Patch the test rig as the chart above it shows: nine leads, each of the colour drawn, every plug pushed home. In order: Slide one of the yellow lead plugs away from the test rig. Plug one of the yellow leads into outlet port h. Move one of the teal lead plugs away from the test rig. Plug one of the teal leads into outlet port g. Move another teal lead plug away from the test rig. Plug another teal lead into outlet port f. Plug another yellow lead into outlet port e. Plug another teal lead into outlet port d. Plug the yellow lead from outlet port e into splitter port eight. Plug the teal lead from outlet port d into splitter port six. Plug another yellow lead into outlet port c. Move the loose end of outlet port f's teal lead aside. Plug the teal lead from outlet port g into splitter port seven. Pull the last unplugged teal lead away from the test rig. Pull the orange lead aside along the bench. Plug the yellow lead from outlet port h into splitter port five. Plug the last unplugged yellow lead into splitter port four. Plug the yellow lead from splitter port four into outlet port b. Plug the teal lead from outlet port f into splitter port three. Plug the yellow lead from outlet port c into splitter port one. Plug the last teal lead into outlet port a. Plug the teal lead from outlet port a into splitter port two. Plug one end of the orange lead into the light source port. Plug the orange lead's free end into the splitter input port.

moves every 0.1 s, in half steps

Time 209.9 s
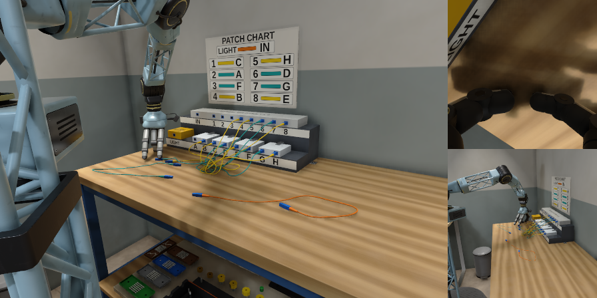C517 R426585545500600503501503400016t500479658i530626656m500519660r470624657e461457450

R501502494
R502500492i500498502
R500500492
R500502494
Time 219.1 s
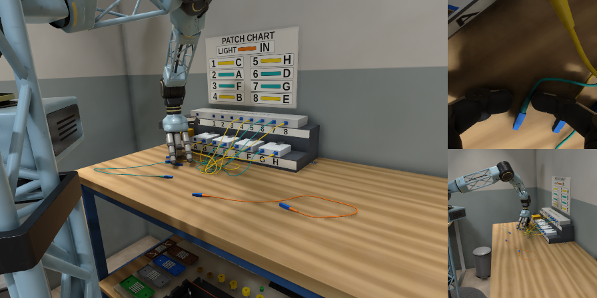C517 R451587522502600493523493403020t500477658i530625657m500520660r470624657e480451437

R499500485504522501500t500505500m500495500
R499500487504520501500
R500498492502512500500t500504500m500495500
Rt500503500m500495500
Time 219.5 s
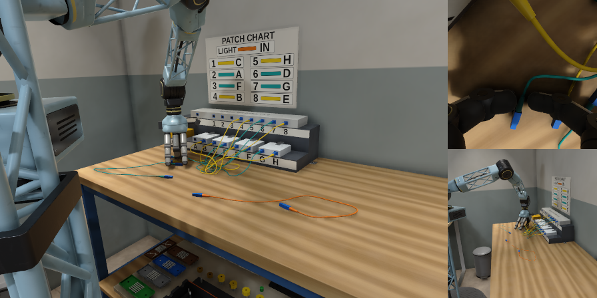C517 R451587520501600496512495401010t500482658i530625657m500515660r470624657e480448436

R500500500t500503500m500495500
Rt500503500m500495500
Rt500504500m500495500
Rt500504500m500495500
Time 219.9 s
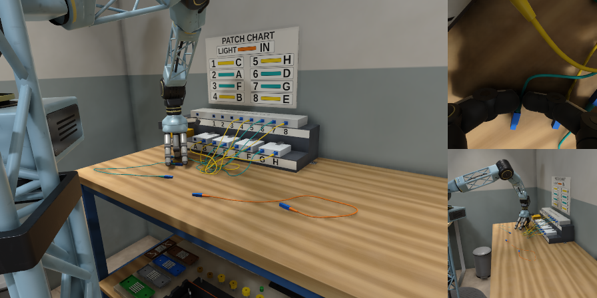C517 R451587520501600495512495401001t500485658i530625657m500509660r470624657e480448436

Rt500504500
R500498500500502500500t500504500
R499494504500510500500t500500499i500499501m500498499r500500501
R496490509500518500500t500501498i500495504m500495497r500495504
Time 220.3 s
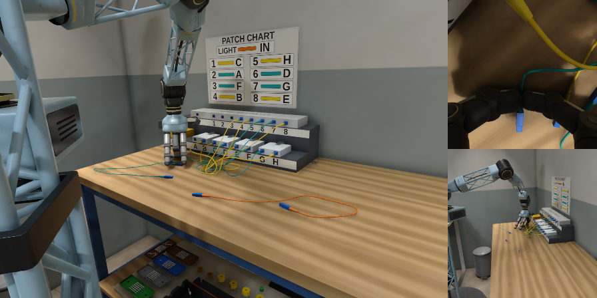C517 R451586520500600495508495400000t500487658i530624657m500508660r470625657e480448436

R495492513500528500500t500503497i500493506m500492495r500493506
R494496517500534500500i500492506r500490509
R496498517500538500500t500505497i500492506r500493505
R494500517500536500500i500492506r500495504e489506510
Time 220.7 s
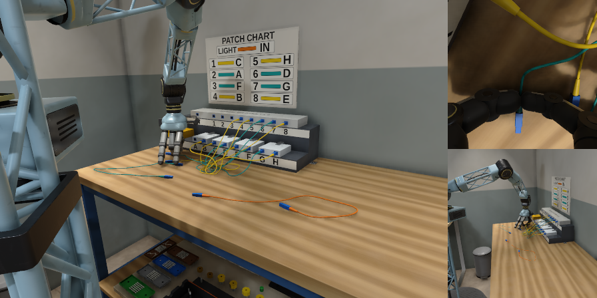C517 R450585523499600495487495401000t500486658i530616664m500507660r470613666e477447438

R495504513500528500500i500492505r500494504
R496510509500518500500t500504498i500495503m500494497r500495503
R499508506500510500500t500501499i500501499m500498499r500499500
Rt500499500i500506496m500501500r500504497
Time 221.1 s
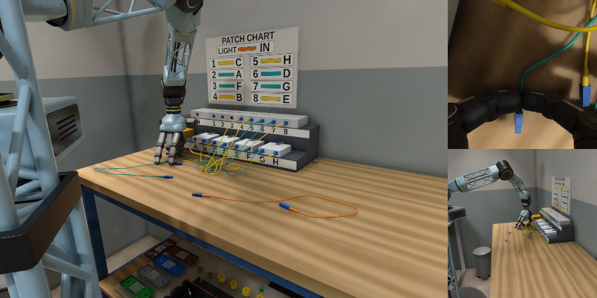C517 R449587525499600495472495404000t500486658i530610667m500507660r470609669e476449439

Rr500503498
Rt500499500i500503498r500503499
Rt500496500i500505497m500506500r500506496
Rt500493500i500507495m500509500r500509493
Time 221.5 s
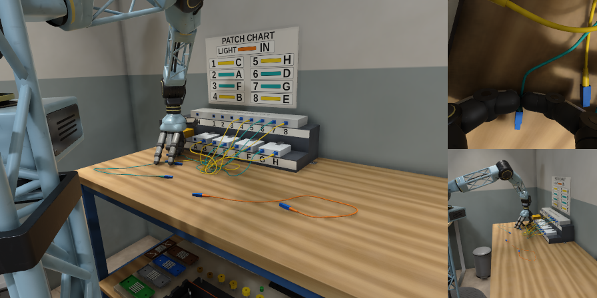C517 R449587525499600496472495404003t500484658i530617663m500510660r470615665e476449439

Rt500490500i500507494m500512500r500509492
Rt500491500i500505495m500510500r500507494
Rt500494500i500504497m500507500r500505495
Rt500498500i500503498
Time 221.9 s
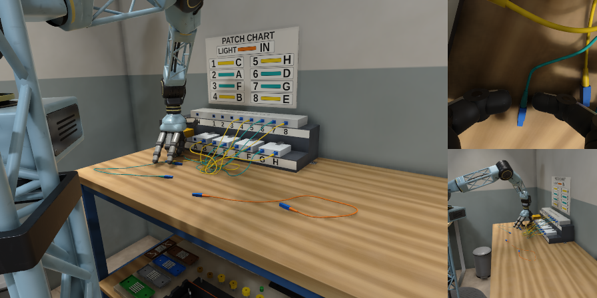C517 R449587525499600496472495404023t500475658i530624657m500522660r470623658e476449439

Rr500502498
R500500500500498500500
R500498500493490502500
R500494500487478503500
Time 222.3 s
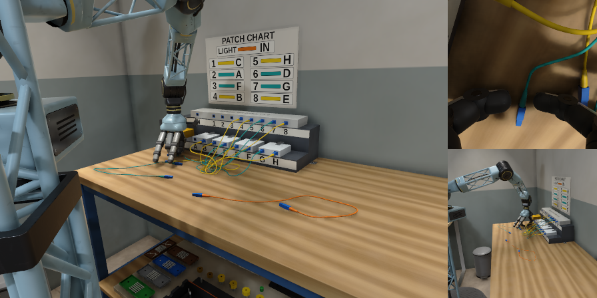C517 R449586525498600492476492403024t500475658i530624657m500523660r470625657e476450440

R501496502489462501500
R500498502496448501500
R498500500498444500500
R500498500500446500500
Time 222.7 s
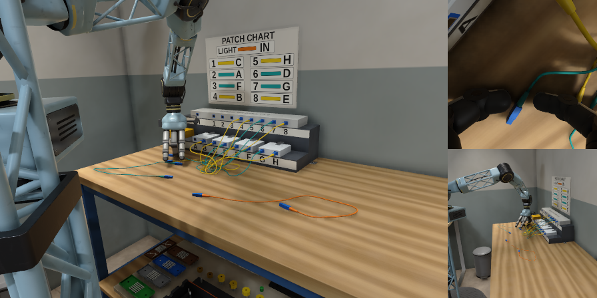C517 R449586525501599488512488401024t500475658i530624657m500523660r470625657e476453441

R498498500500456500500e518520494
R500498498500470500500e544544482
R502500500500486500500e539544485
hold
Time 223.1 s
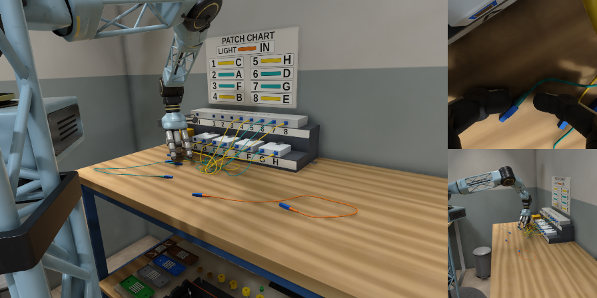C517 R450586525503599489530488405024t500475658i530624657m500523660r470625657e482460439

hold
hold
R500500498500500500500
R499500498500498500500e505504497
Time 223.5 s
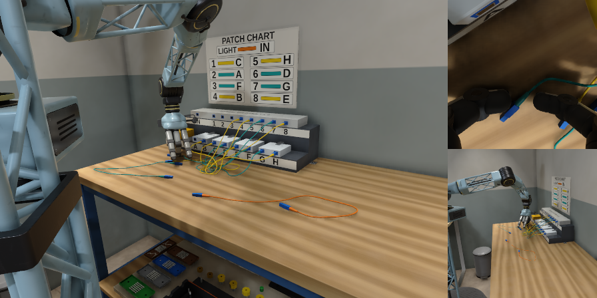C517 R450586525503599489530488405024t500475658i530624657m500523660r470625657e482460439

R500500494500496500500e519520490
R502500492500492500500e533536482
R506500491500492500500e538546481
R504498493500494500500e533544482
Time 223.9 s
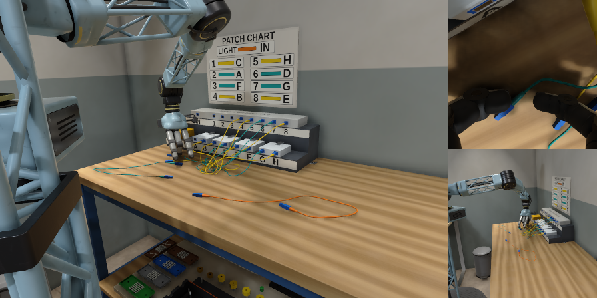C517 R450586524504599489535488407024t500475658i530624657m500523660r470625657e487466436

R503502495504496501500e527526482
R500502498509498504500e525512482
R500502498511500507500
R500502498510500509500
